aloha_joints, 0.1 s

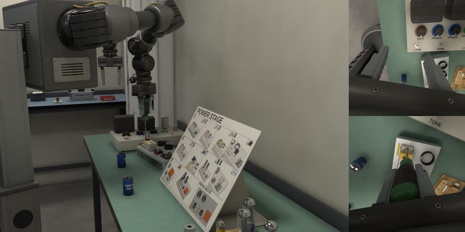R joints 99 -11 -116 87 -63 11 -96, 470 52 199, 1 0 -100, 97 25 0, 29. L joints 118 40 -117 126 -71 12 48, 438 271 312, 0 0 -100, 82 -57 0, 60. Torso joints 899. Base. Camera -441 -1248 490, 63 76 -19, 77 -64 -1
[2.053, 0.693, -2.046, 2.199, -1.234, 0.205, 0.844, 0.55, 1.736, -0.191, -2.021, 1.511, -1.102, 0.185, -1.681, 0.26, 0.899, 0.000, 0.000, 0.000]

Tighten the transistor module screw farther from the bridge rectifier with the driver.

[2.054, 0.694, -2.046, 2.197, -1.234, 0.206, 0.841, 0.55, 1.682, -0.172, -1.949, 1.491, -1.180, 0.136, -1.146, 0.00, 0.898, 0.000, 0.000, 0.000]
